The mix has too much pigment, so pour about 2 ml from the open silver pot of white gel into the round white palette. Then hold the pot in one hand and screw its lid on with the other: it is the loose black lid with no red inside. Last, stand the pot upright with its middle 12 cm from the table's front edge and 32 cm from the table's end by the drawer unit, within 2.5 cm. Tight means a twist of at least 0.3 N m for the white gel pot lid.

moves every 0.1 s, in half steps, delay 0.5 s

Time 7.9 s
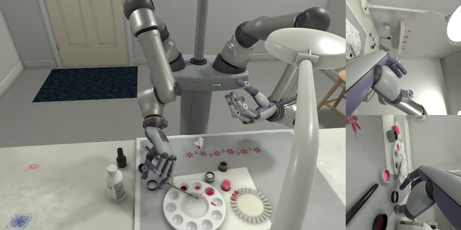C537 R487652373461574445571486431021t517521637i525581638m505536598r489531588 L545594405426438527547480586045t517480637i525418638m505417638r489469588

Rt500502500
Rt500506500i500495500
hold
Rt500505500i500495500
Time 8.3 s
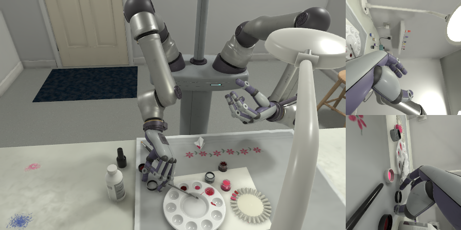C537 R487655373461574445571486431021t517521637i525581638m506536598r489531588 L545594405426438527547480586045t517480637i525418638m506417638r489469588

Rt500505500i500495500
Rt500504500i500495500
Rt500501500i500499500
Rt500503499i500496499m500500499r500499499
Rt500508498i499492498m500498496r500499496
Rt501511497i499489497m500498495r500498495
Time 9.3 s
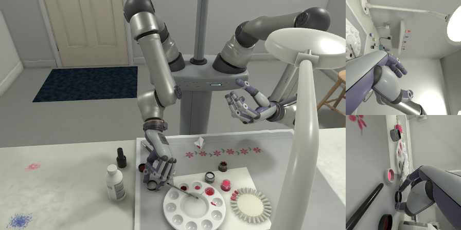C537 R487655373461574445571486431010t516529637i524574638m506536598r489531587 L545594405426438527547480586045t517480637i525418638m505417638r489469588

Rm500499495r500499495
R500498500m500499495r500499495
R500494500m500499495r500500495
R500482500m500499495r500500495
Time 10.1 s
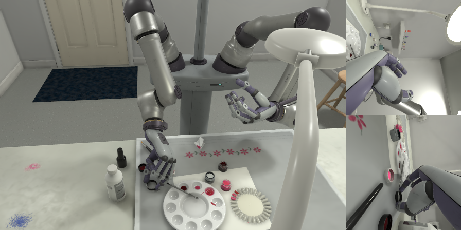C537 R487654373461574445571486431006t516530637i524573638m506532585r489528575 L545594405426438527547480586045t517480637i525418638m506417638r489469588

R532422527495504489500
R542424537492504484500
R550426543488504478500
R554426548486504477500
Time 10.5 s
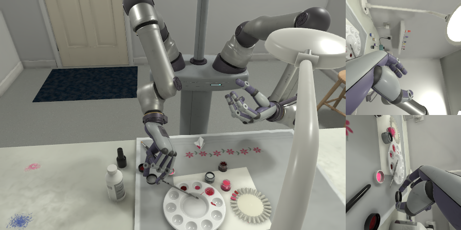C537 R487646373461574445571486431006t516530637i524573638m506531580r489528571 L545594405426438527547480586045t517480637i525418638m506417638r489469588

R556428550485502475500
R556430548485500473500
R556428548484498471500
R554430548486496469500
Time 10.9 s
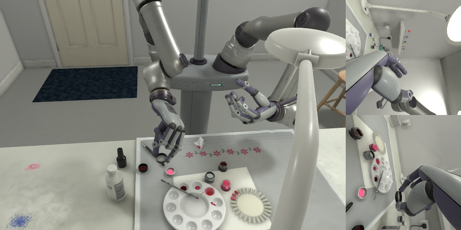C537 R495629380468575442567475430006t516530637i524573638m506532579r489528571 L545594405426438527547480586045t517480637i525418638m506417638r489469588

R551432547486496469500
R551434545485494467500
R549436545487492466500t503510498
R546440542490492468500
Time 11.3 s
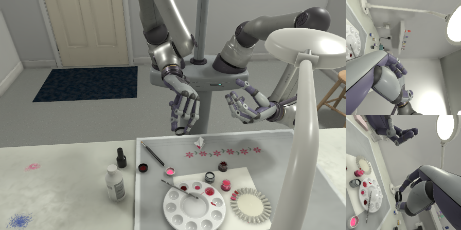C537 R508613390482573434559454434006t516530637i524573638m506532579r489528571 L545594405426438527547480586045t517480637i525418638m506417638r489469588

R547444540490490469500
R545458530491490473500
R542476518493494479500
R539496507495496487500
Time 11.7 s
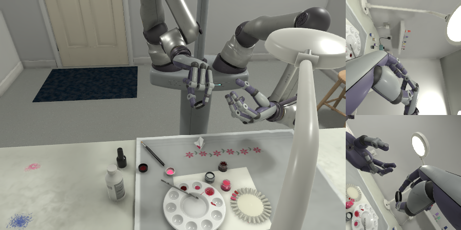C537 R520598400502567426548434442006t516530637i524573638m505532579r489528571 L545594405426438527547480586045t517480637i525418638m505417638r489469588

R533510500498496492500
R522514496
R516512496
R507506496
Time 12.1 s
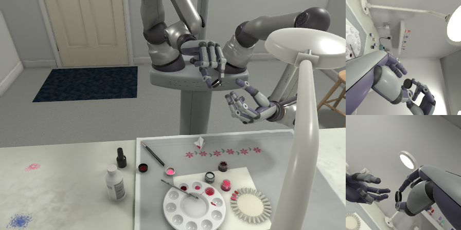C537 R531586408521559422536421450006t516530637i524573638m505532579r489528571 L545594405426438527547480586045t517480637i525418638m505417638r489469588

hold
hold
R500500500
R502502500500500498500
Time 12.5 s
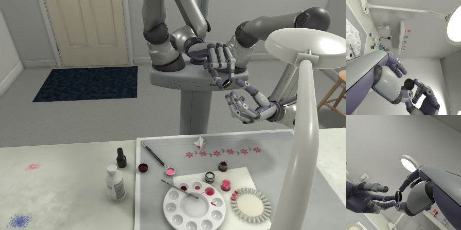C537 R537588408525557422532419451006t516530637i524573638m506532579r489528571 L545594405426438527547480586045t517480637i525418638m506417638r489469588

R504504501497500497500
R508506500497502497500
R510508499499502494500
R512510499
R512508497
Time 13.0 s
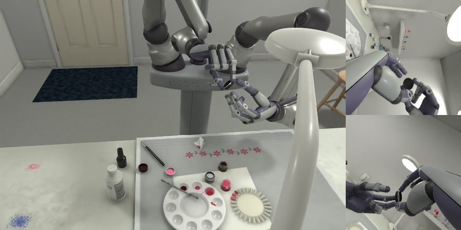C537 R538589408525557422532419451006t516530637i524573638m506532579r489528571 L545594405426438527547480586045t517480637i525418638m505417638r489469588

R510506498
R506506499
hold
hold
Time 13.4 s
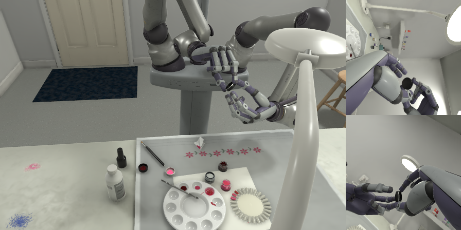C537 R540590408526555421529417452006t516530637i524573638m505532579r489528571 L545594405426438527547480586045t517480637i525418638m505417638r489469588

hold
Lt500494500i499507500m500505500
hold
Li499507500m500505500
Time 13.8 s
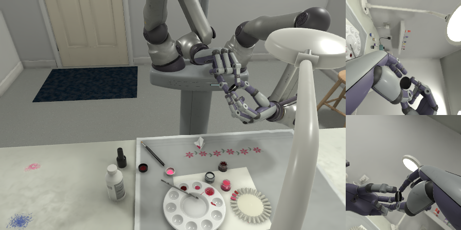C537 R542591407527555421529417452006t516530637i524573638m505532579r489528571 L545594405426438527547480586045t517480637i525418638m505417638r489469588

Lt500496500i499507499m500505500
Lt500496500i499507499m500505500
Lt500496500i499507500m500505500
Lt499500500i500501500m500505500
Lm500505500
Lt500495499i500504499m500501499
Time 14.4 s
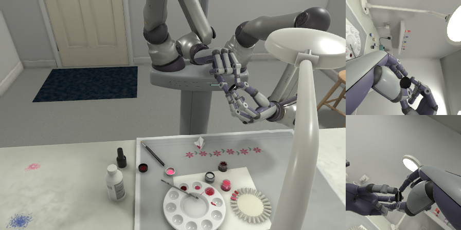C537 R542591407527555421529417452006t516530637i524573638m506532579r489528571 L545594405426438527547480586034t517474637i525425638m505422638r489469588

Lt501490498i499507498m500502498r500501496
Lr500502495
Lr500501495
Lm500503499r500501495
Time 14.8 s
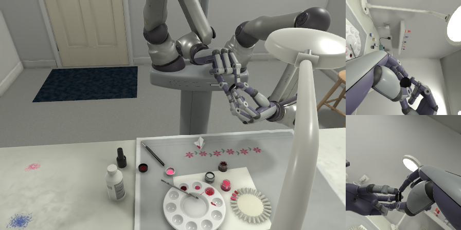C537 R542591407527555421529417452006t517530637i524573638m505532579r489528571 L545594405426438527547480586028t517472637i524429639m506427638r489469588

Lr500501495
Lr500501495
Lr500501495
Lr500501495
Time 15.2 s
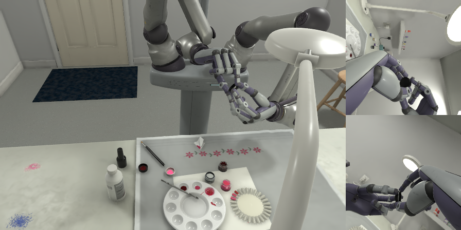C537 R542591407527555421529417452006t517530637i524573638m506532579r489528571 L545594405426438527547480586026t517471637i524429638m506428638r489470585

Rt501506499i499494499 Lr500501495
Rt500499500i500499500
Ri500501500 Lr500499497
Rt500499500i500502500
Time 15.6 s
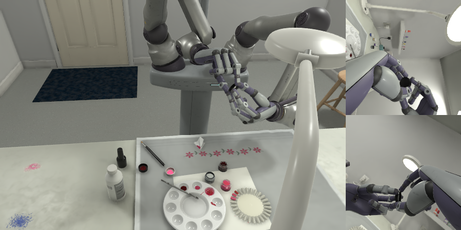C537 R542591407527555421529417452006t517530637i524573638m506532579r489528571 L545594405426438527547480586026t517471637i524429638m505428637r489472579

Rt500498500i500502500
Rt500497500i500503500
Rt500493500i500505500m500501508r500500507
Rt500495500m500502510r500501510
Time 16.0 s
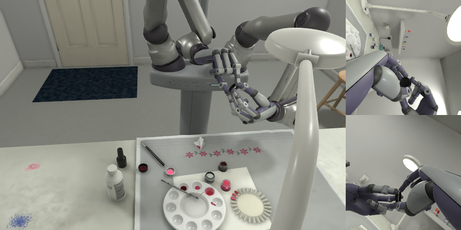C537 R542591407527555421529417452007t517529637i524573638m505532579r489528571 L545594405426438527547480586026t517471637i524429638m506428637r489473573

Ri500503500m500502510r500501510
Rm500503510r500502510
Rm500503509r500502508
Rm500502507
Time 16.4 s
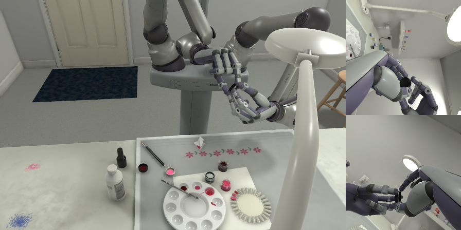C537 R542591407527555421529417452011t516526637i525576638m505532579r489528571 L545594405426438527547480586026t517471637i524429638m506428637r489472571

Rm500501504
Rr500500501
R498498500r500500501
R496496501
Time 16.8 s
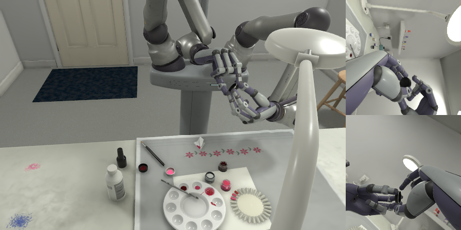C537 R542591407527555421529417452019t516522637i525580638m506534591r489529582 L545594405426438527547480586026t517471637i524429638m505428637r489472571

R488492503
R479486507500500498500
R469480510501498496500
R461480510504498491500
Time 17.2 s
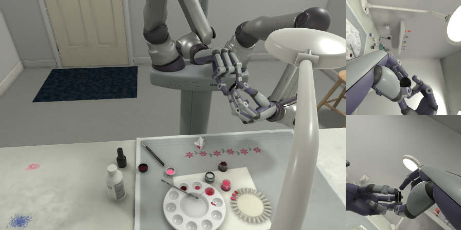C537 R542591407527555421529417452020t516521637i525580638m506536598r489530588 L545594405426438527547480586026t517471637i524429638m506428637r489472571

R455486509506496484500 L500500500498500499500
R455494509509494477500 L500504498495500495500
R454502508511494472500 L500508498491500490500
R458508505513492470500 L501512496486500485500
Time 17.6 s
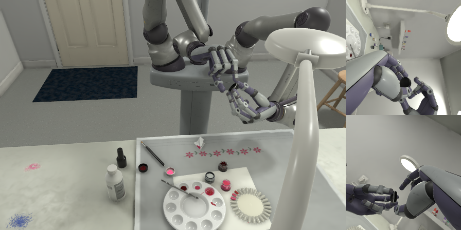C537 R538589408527554421528417453020t516521637i525580638m506536598r489530588 L545594405426438527547480586026t517471637i524429638m506428637r489472571

R460510504512492468500 L503514495480502480500
R464510503512492468500 L502520493477502475500
R466510505515492469500 L500520494477502473500
R468510502515492469500 L499520494474502472500
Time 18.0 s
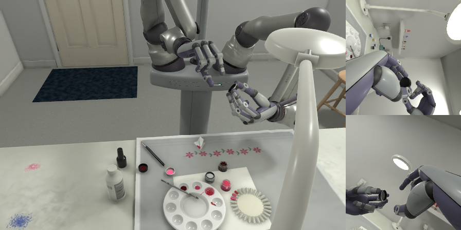C537 R529586411537554425519416449020t516521637i525580638m506536598r489530588 L545595405424441528547481586026t517471637i524429638m506428637r489472571

R469510502515492469500 L499520494474502472500
R472512503515492469500 L499520494475504473500
R472510503515490469500 L497518495475506473500
R474510503515490469500 L494518493474506472500
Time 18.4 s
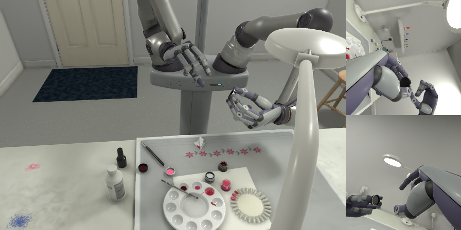C537 R521588412554550433502419441020t516521637i525580638m506536598r489530588 L545599404417459537545487588026t517471637i524429638m505428637r489472571

R476512502515492469500 L495518495475506473500
R476512502515490469500 L495520495475506473500
R478510502515490469500 L493520496475506473500
R478510502515490471500 L491518496475506473500
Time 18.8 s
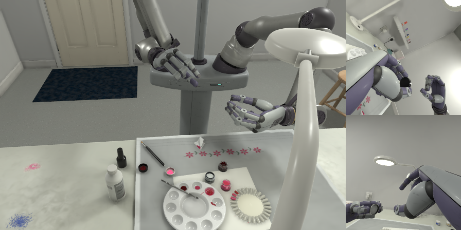C537 R516590413569543442488428432020t516521637i525580638m505536598r489530588 L544605403412485545546495589026t517471637i524429638m505428637r489472571

R480512503515488471500 L491518496473508474500
R482512503517488469500 L489520497473510474500
R484512502517488471500 L489522497475510475500
R484510502515488471500 L487522497475510475500
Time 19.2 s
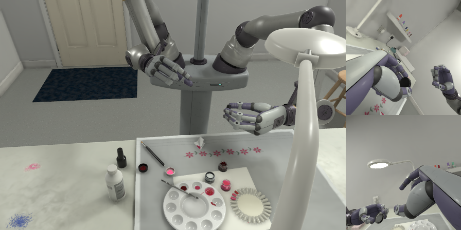C537 R510592414582531452478440423020t516521637i525580638m505536598r489530588 L543610402414512549550503587026t517471637i524429638m506428637r489472571

R484510502515488471500 L487522497473510474500
R486512502515486471500 L487522497473510476500
R488512501515486471500 L487522497475512475500
R490512501516484473500 L485524498475514475500
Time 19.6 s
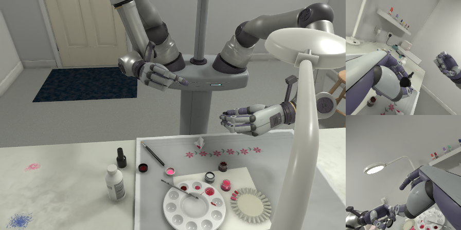C537 R507594415591517463474455414020t516521637i525580638m506536598r489530588 L541616401422538549556509582026t517471637i524429638m506428637r489472571

R490512501516484473500 L483524498475514475500
R490512501516484473500 L483526498476514477500
R492510502516482475500 L483526498474516478500
R494512501514480476500 L481526499476516477500
